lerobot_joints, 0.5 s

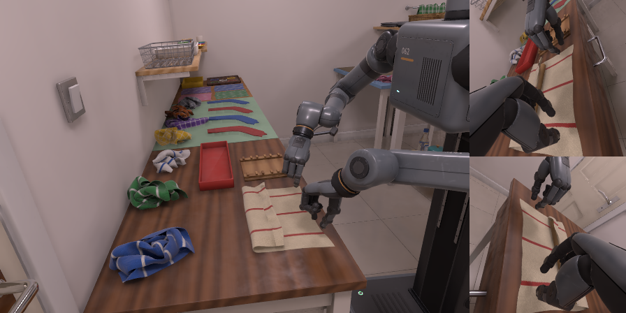R joints 13 53 -50 132 31 -52 5, 433 -59 850, 17 1 -99, 47 88 9, 9, tips 16 28 123, 25 64 125, 6 44 75, -13 40 66. L joints 12 79 -49 137 39 -33 9, 427 156 853, 17 1 -99, -51 86 -8, 9, tips 17 -28 124, 25 -64 125, 6 -44 75, -13 -40 67. Torso joints 663. Base. Camera 632 783 1325, -1 -91 -41, -100 5 -8
{"right_j1.pos": 13.2, "right_j2.pos": 52.8, "right_j3.pos": -49.5, "right_j4.pos": 132.4, "right_j5.pos": 30.6, "right_j6.pos": -51.9, "right_j7.pos": 4.9, "right_grip.pos": 10, "right_thumb_x.pos": 16.3, "right_thumb_y.pos": 28.4, "right_thumb_z.pos": 123.1, "right_index_x.pos": 25.1, "right_index_y.pos": 64.1, "right_index_z.pos": 125.0, "right_middle_x.pos": 5.6, "right_middle_y.pos": 44.0, "right_middle_z.pos": 74.7, "right_ring_x.pos": -13.1, "right_ring_y.pos": 39.8, "right_ring_z.pos": 66.2, "left_j1.pos": 12.2, "left_j2.pos": 78.7, "left_j3.pos": -49.4, "left_j4.pos": 136.8, "left_j5.pos": 39.1, "left_j6.pos": -33.5, "left_j7.pos": 8.8, "left_grip.pos": 10, "left_thumb_x.pos": 16.6, "left_thumb_y.pos": -28.3, "left_thumb_z.pos": 123.7, "left_index_x.pos": 25.0, "left_index_y.pos": -64.1, "left_index_z.pos": 125.2, "left_middle_x.pos": 5.6, "left_middle_y.pos": -43.9, "left_middle_z.pos": 74.7, "left_ring_x.pos": -13.1, "left_ring_y.pos": -40.2, "left_ring_z.pos": 66.6, "t1.pos": 662.6, "forward.pos": 0.0, "left.pos": 0.0, "turn_left.pos": 0.0}

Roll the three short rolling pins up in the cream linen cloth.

{"right_j1.pos": 13.2, "right_j2.pos": 52.7, "right_j3.pos": -49.5, "right_j4.pos": 132.4, "right_j5.pos": 30.5, "right_j6.pos": -52.0, "right_j7.pos": 5.1, "right_grip.pos": 32, "right_thumb_x.pos": 16.3, "right_thumb_y.pos": 12.3, "right_thumb_z.pos": 126.1, "right_index_x.pos": 27.0, "right_index_y.pos": 84.0, "right_index_z.pos": 128.0, "right_middle_x.pos": 5.6, "right_middle_y.pos": 47.0, "right_middle_z.pos": 95.7, "right_ring_x.pos": -13.1, "right_ring_y.pos": 37.8, "right_ring_z.pos": 79.2, "left_j1.pos": 11.9, "left_j2.pos": 78.7, "left_j3.pos": -49.3, "left_j4.pos": 136.9, "left_j5.pos": 38.9, "left_j6.pos": -33.4, "left_j7.pos": 9.0, "left_grip.pos": 9, "left_thumb_x.pos": 16.0, "left_thumb_y.pos": -28.9, "left_thumb_z.pos": 123.1, "left_index_x.pos": 25.1, "left_index_y.pos": -64.2, "left_index_z.pos": 125.4, "left_middle_x.pos": 5.6, "left_middle_y.pos": -43.9, "left_middle_z.pos": 74.9, "left_ring_x.pos": -13.4, "left_ring_y.pos": -39.6, "left_ring_z.pos": 66.7, "t1.pos": 662.5, "forward.pos": 0.0, "left.pos": 0.0, "turn_left.pos": 0.0}
